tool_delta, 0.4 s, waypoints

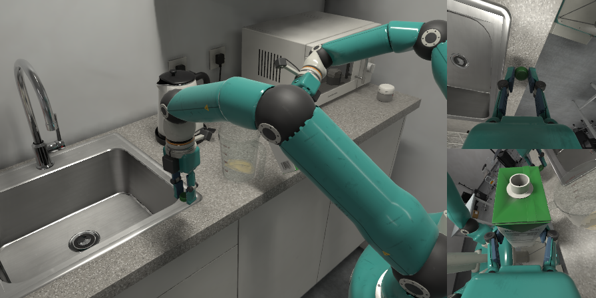R 159 455 898, -50 43 -75, -45 62 65, 59. L -98 576 736, 0 100 1, 81 0 -59, 26. Camera 666, -1 52 85, 100 1 0

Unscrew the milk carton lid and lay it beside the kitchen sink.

R530516532517503521491 L490497569500499500474
